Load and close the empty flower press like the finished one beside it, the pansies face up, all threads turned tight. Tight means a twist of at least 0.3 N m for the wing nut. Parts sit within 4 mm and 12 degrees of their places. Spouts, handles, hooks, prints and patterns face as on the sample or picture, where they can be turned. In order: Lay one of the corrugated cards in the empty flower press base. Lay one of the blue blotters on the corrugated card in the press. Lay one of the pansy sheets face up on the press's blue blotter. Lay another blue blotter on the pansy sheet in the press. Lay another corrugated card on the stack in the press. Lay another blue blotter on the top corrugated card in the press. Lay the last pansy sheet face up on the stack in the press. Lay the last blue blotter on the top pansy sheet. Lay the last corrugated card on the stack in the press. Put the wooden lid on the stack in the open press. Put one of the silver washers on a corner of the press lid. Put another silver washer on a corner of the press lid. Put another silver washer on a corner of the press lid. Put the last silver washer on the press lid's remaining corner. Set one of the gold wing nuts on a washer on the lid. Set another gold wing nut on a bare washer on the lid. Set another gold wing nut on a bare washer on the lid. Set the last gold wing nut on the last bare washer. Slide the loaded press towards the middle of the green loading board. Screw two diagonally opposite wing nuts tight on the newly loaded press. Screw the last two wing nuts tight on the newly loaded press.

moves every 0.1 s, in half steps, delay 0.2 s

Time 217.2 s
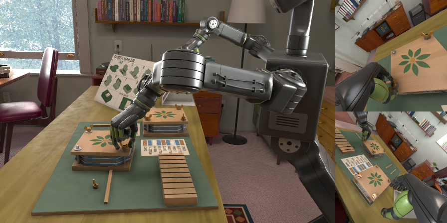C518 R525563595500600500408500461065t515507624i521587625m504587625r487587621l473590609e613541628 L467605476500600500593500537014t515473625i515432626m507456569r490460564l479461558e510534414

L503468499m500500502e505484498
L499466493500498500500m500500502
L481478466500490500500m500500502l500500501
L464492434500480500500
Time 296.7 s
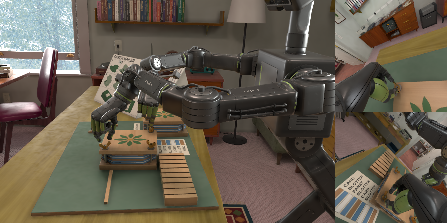C518 R487601518491600498518500402009t515530624i515564626m507544574r490541566l479539559e534552599 L451600479496600506582500558008t515470625i516437626m506457574r490460566l478461560e523557427

R500498504488394514500 L508500502507388517500e498492614
R500500504487394512500e464504426 L509502500504426511500e502490580
R499498502487398509500
R501496498493434505500 L504496497499496502500
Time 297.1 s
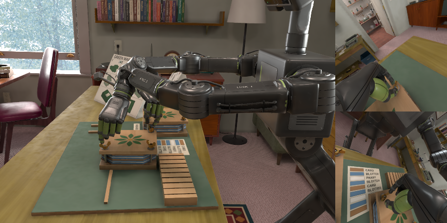C518 R487601519487597480583499444009t515530624i515564626m507544574r490541566l479539559e528557588 L452601479479598503514500599008t515470625i516437626m506457574r490460566l478461560e521558447

R502498496499474502500 L503500495500500500500
L503498499
hold
hold
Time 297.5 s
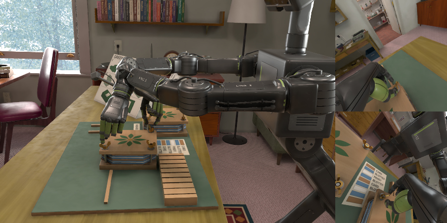C518 R487601518494595471598500480009t515530624i515564626m507544574r490541566l479539559e524556577 L452600478478597502508500600008t515470625i516437626m506457574r490460566l478461560e521557451

hold
R504520497 L504520497e502506501
R505540496500506500500t500501500i500498500 L504540497500506500500t500499500i500501500e500512496
R505532496505534498500t501509498i501490498m500500499r500500499l500500499 L502530496498532495500t500492498i501509498m500500499r500500499l501500499e499508466
